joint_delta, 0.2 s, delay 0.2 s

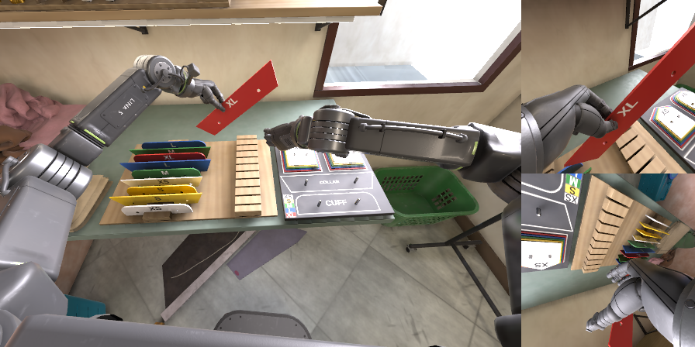R joints 88 38 -92 118 41 -56 -54, 564 -31 236, 97 -2 -26, -16 74 -65, 76, tips 13 -5 105, 18 83 106, 4 83 105, -11 83 102, -23 84 88. L joints 69 40 -56 75 -99 59 -145, 663 161 227, -7 -57 -82, -100 7 3, 0, tips 13 -33 104, 18 -44 106, 7 -43 105, -8 -35 48, -18 -35 43. Torso joints 718. Base. Head 4 51. Camera 131 6 582, 62 5 -78, 8 -100 0

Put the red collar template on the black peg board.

R430510561544336500685499t500501500i500499500m500499500r500500500l500500500 L415452557529593398535500t501479491i500510497m497508496r500499499l500500500 B500500500 E501500
